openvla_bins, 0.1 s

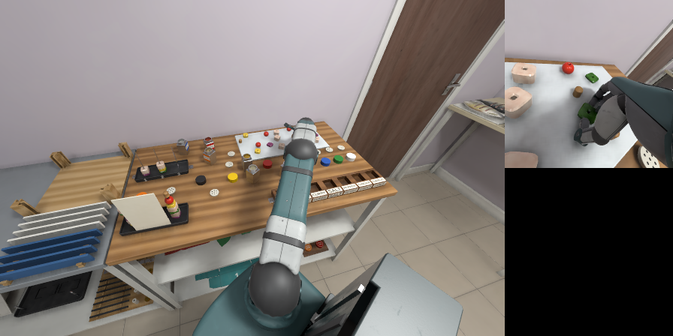R 255 -150 1099, -21 57 79, 60 -57 57, 18, tips 17 22 106, 17 67 107, 6 43 72. Base. Head -42 44. Camera 1521, 0 -72 -69

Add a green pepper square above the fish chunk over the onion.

128 126 126 128 128 128 5 128 129 128 128 127 128 128 128 127 128 128 128 128 128
